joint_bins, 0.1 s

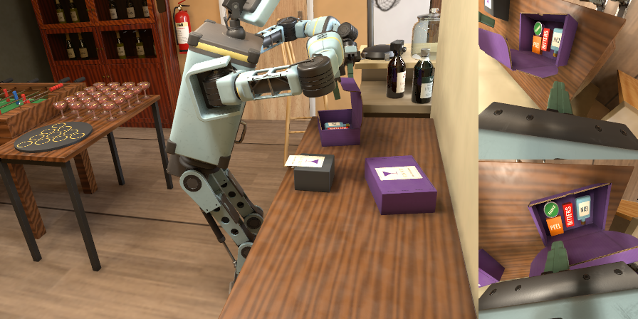R joints 120 29 -84 114 90 -88 86, 441 -56 182, 21 12 -97, -1 99 12, 0. L joints 125 52 -103 93 128 -66 33, 524 199 172, 0 -59 -81, 0 81 -59, 0. Torso joints 456. Base. Camera 279 -1589 675, -13 89 -43, 99 10 -10

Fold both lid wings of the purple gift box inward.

119 150 136 129 138 136 108 0 128 128 128 128 128 128 128 0 128 128 128 128
